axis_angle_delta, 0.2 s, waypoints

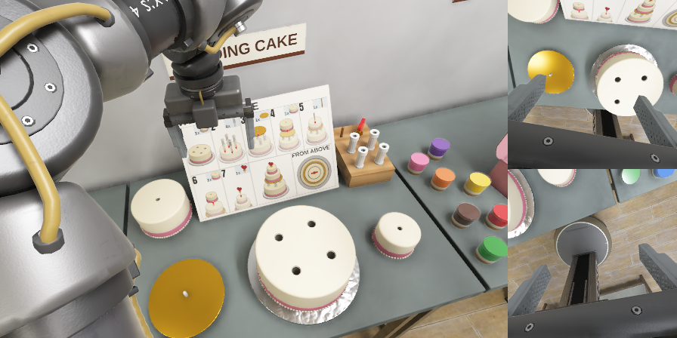R 345 -177 339, 0 0 -100, 0 -100 0, 110. L 567 280 354, 0 0 -100, 0 -100 0, 110. Base. Camera 190 223 704, 66 -1 -75, -10 -99 -8

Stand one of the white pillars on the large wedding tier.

right position: 0.0 0.0 0.0
left position: 0.0 0.0 0.0
base: 0.3 0.0 1.1
